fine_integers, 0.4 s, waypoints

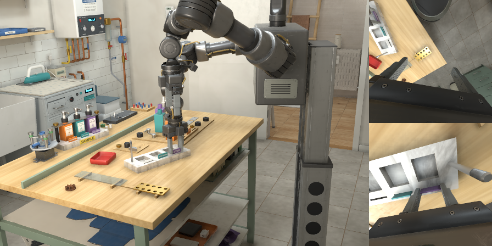R 474 -46 46, 0 0 -100, -68 -73 0, 49. L 420 290 335, 0 0 -100, -39 92 0, 110. Base. Camera 179 1630 709, 14 -94 -30, -99 -14 -3
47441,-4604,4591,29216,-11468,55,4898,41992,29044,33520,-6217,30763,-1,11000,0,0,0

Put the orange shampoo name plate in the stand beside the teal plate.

47437,-4671,4446,29225,-11474,44,6398,42040,29029,33512,-6219,30768,2,11000,-1,0,2
